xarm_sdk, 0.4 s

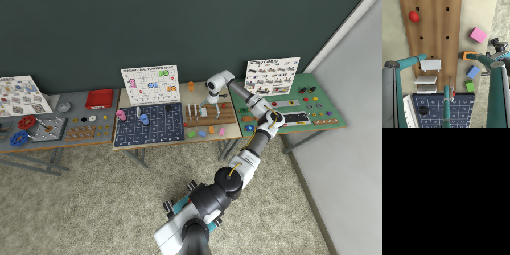R 474 -517 124, 0 0 -100, -50 87 0, 117, tips 0 -65 200, 56 33 200, -56 33 200. Base. Head -36 62. Camera 63 -50 1031, 38 -27 -89, -59 -81 0
arm.set_servo_cartesian([473.7, -516.8, 123.8, 179.8, 0.0, -150.3])
arm.set_gripper_position(569)
arm.move_thumb(0.0, -65.0, 199.9)
arm.move_index(56.3, 32.6, 199.9)
arm.move_middle(-55.9, 32.5, 199.6)
base.move(0.0, 0.0, 0.0)
head.move(-36.1, 62.1)

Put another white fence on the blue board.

arm.set_servo_cartesian([493.5, -533.7, 109.6, 180.0, 0.1, -129.3])
arm.set_gripper_position(572)
arm.move_thumb(0.0, -64.5, 199.8)
arm.move_index(56.3, 32.3, 199.8)
arm.move_middle(-55.9, 32.5, 199.5)
base.move(0.0, 0.1, 0.0)
head.move(-36.0, 62.1)
